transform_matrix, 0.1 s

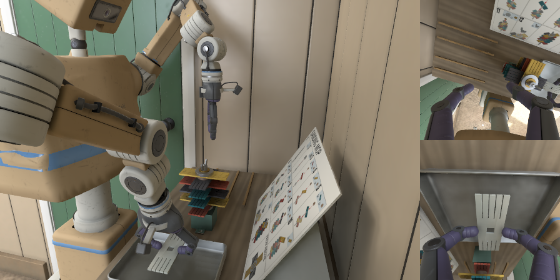R 309 -153 52, 1 34 -94, -100 3 0, 37, tips 0 -27 130, 0 27 130. L 324 158 243, 0 0 -100, 33 -94 0, 60, tips 0 39 146, 0 -38 147. Base. Camera 522 -631 465, -24 93 -29, 97 25 0
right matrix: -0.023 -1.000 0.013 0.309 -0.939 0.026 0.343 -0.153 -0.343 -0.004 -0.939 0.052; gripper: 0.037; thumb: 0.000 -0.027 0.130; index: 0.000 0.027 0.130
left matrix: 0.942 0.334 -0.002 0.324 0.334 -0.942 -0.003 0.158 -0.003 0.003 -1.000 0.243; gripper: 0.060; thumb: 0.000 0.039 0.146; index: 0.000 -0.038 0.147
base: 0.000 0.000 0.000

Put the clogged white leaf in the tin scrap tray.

right matrix: -0.016 -1.000 0.010 0.309 -0.939 0.019 0.343 -0.155 -0.343 -0.004 -0.939 0.027; gripper: 0.022; thumb: 0.000 -0.025 0.129; index: 0.000 0.024 0.129
left matrix: 0.943 0.334 -0.002 0.324 0.334 -0.943 -0.003 0.157 -0.003 0.002 -1.000 0.243; index: 0.000 -0.039 0.147
